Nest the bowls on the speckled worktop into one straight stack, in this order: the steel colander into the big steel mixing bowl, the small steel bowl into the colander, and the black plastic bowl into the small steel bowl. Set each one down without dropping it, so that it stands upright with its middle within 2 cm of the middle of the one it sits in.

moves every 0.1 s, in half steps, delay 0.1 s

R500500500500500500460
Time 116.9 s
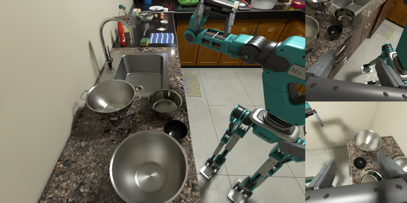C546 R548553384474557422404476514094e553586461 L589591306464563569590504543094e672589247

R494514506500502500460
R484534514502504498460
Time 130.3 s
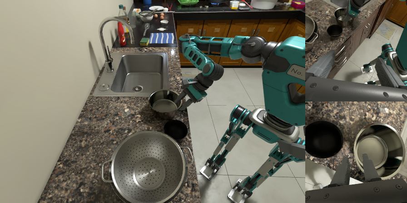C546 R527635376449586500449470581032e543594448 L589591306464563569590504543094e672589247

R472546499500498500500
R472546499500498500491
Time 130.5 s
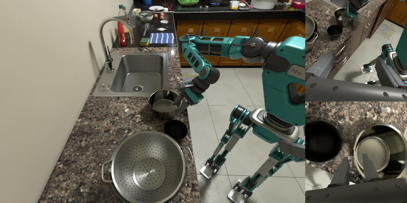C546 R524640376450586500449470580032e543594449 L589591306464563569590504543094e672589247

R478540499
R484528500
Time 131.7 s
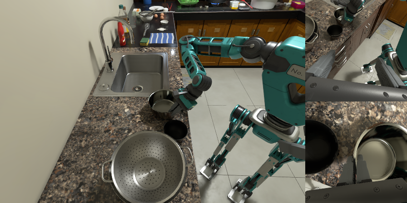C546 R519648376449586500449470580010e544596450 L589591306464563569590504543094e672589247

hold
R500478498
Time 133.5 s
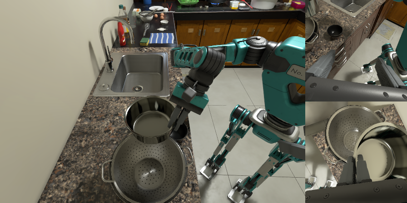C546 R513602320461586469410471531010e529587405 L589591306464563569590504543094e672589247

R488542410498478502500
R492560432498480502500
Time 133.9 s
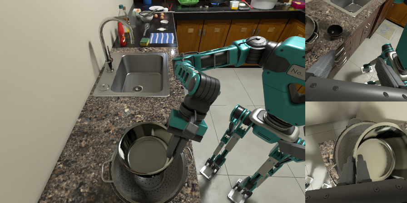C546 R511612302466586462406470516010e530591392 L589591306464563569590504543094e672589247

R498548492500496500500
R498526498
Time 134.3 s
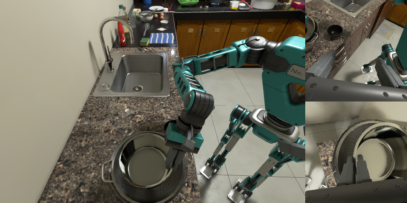C546 R510621300467586461405470513010e531595392 L589591306464563569590504543094e672589247

hold
R502524504
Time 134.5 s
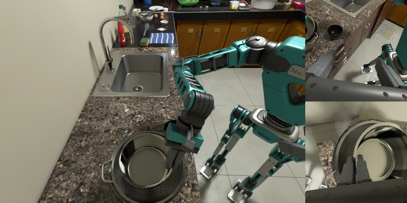C546 R510621300467586461405470513010e531595392 L589591306464563569590504543094e672589247

R502548506502500502500
R500556504
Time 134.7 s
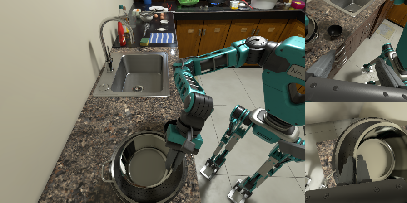C546 R511625300467586461405470513010e531596392 L589591306464563569590504543094e672589247

R500552500
R502542500500500502500
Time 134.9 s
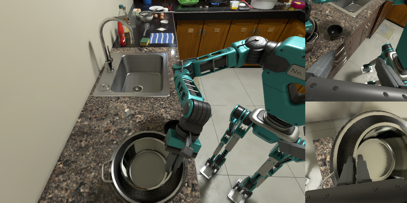C546 R510631301467586461406470513010e531599393 L589591306464563569590504543094e672589247

R500526502
R500510500
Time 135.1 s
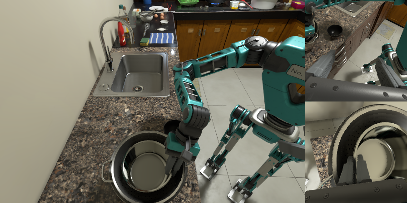C546 R510635301467586461406469513010e532601394 L589591306464563569590504543094e672589247

hold
hold
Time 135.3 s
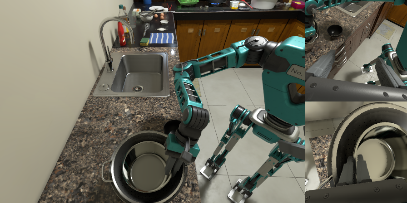C546 R510636301467586461406469513010e532602394 L589591306464563569590504543094e672589247

hold
R500500500500500500510
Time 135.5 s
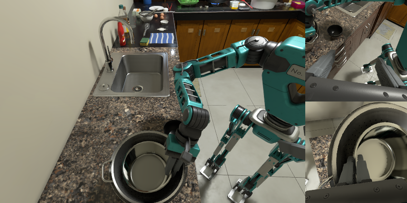C546 R510636301467586461406469513010e532602394 L589591306464563569590504543094e672589247

R500500500500500500506
hold
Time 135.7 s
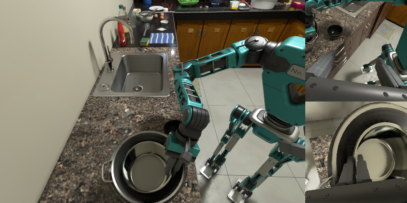C546 R510636301467586461406469513011e532602394 L589591306464563569590504543094e672589247

hold
hold
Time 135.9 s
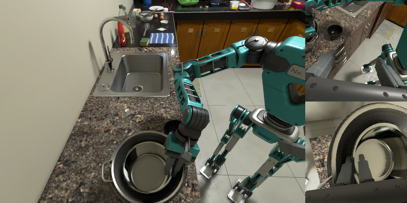C546 R510636301467586461406469513016e532602394 L589591306464563569590504543094e672589247

hold
hold
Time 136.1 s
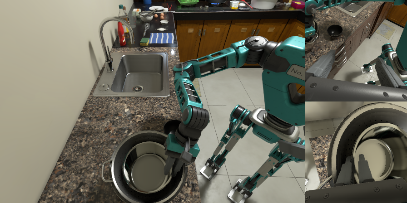C546 R510636301467586461406469513016e532602394 L589591306464563569590504543094e672589247

hold
R508478500
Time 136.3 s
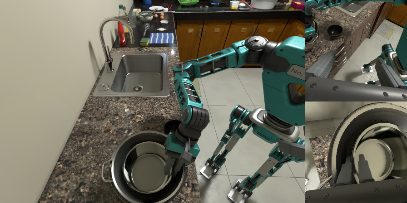C546 R510636301467586461406469513016e532602394 L589591306464563569590504543094e672589247

R516454498
R524430497
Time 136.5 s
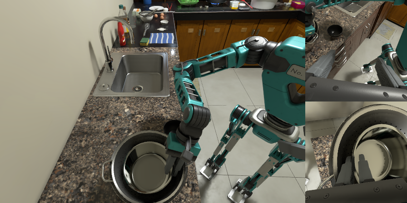C546 R511633301467586461406469513016e532601394 L589591306464563569590504543094e672590247

R526424501500500500510
R530436519500506498500
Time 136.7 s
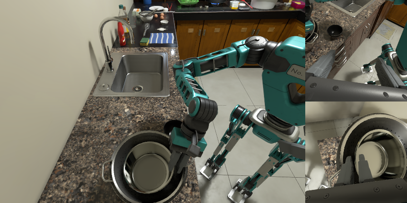C546 R514625300467586461406469513016e531598393 L589591306464563569590504543094e672589247

R533456543498512496500
R536482571498518494500
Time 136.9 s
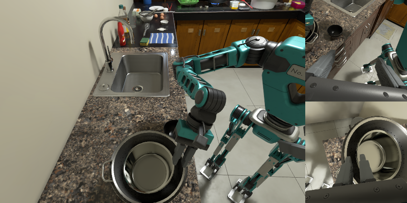C546 R519617305466586462406471517026e530595395 L589591306464563569590504543094e672589247

R538502591498522492500
R538516597498524490500
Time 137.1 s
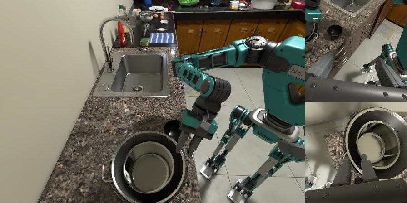C546 R522617312465586464407473523026e530595398 L589591306464563569590504543094e672589247

R540526597496526490500
R538538595496526490500
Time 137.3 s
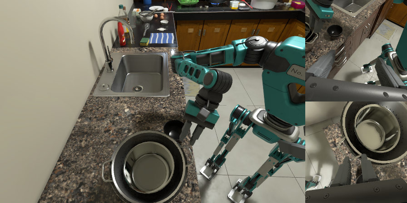C546 R526619322465587466408476532026e530596406 L589591306464563569590504543094e672590247

R536548589496526490500
R532558581498524490500
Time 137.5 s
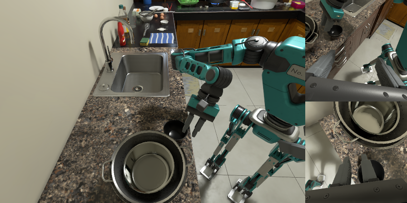C546 R530623333465588467411480542026e531598416 L589591306464563569590504543094e672590247

R528564569498520492500
R521558551498514494500
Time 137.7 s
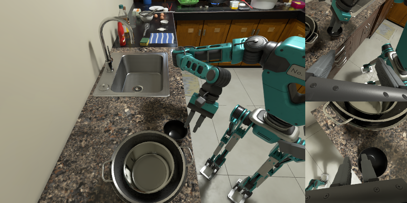C546 R534630341465589470415483549026e533599425 L589591306464563569590504543094e672590247

R513544534500510496500
R508524516
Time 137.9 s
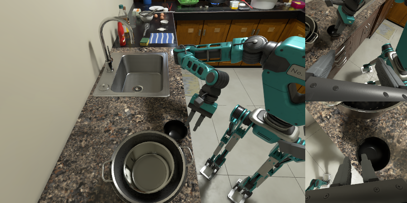C546 R536636346465589470417485554026e535600431 L589591306464563569590504543094e672590247

hold
hold
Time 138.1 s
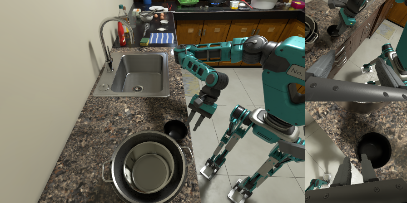C546 R537637347465589471417485555026e536600433 L589591306464563569590504543094e672590247

hold
R500500500
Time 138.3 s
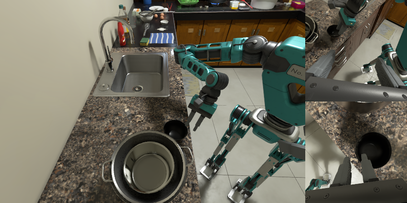C546 R537637347465589471417485555026e536600433 L589591306464563569590504543094e672589247

R498504500
R492518494500500498500
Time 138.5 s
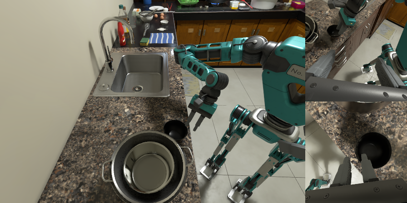C546 R537638347465589471417485554026e536600433 L589591306464563569590504543094e672589247

R484536488
R482546486
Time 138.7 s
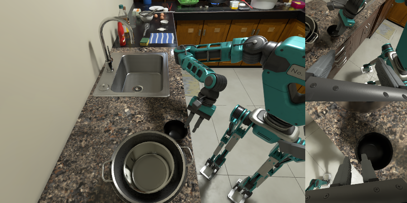C546 R535640346466590471417486554026e536601433 L589591306464563569590504543094e672589247

R482548486500500500495
R484538488
